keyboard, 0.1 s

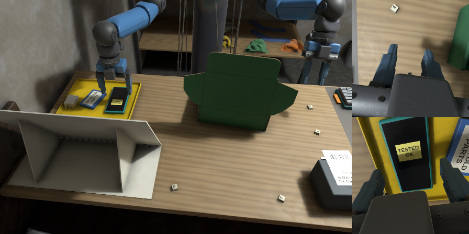R -220 623 778, 0 100 0, -100 0 6, 88. L 450 542 723, -9 90 -42, -98 0 22, 40. Base. Camera 683, 0 70 71, 100 0 0

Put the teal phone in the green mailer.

R> d1 f9
